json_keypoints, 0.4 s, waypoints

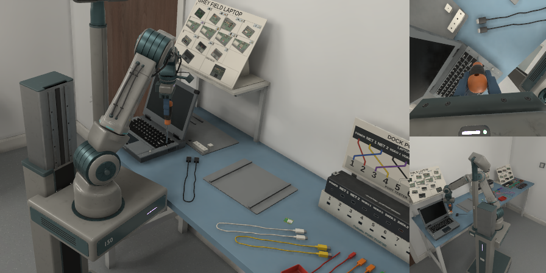R -62 489 202, 3 1 -100, 48 -88 0, 31. Base. Camera 963 -824 1013, -47 74 -48, 82 57 8
{"arm": {"points": [-64.7, 488.2, 322.4, -74.0, 511.9, 202.4, -49.1, 466.9, 202.6]}, "base": [0.0, 0.0, 0.000]}

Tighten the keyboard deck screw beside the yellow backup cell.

{"arm": {"points": [-64.2, 495.7, 319.2, -52.2, 512.7, 199.1, -69.9, 474.9, 199.3]}}
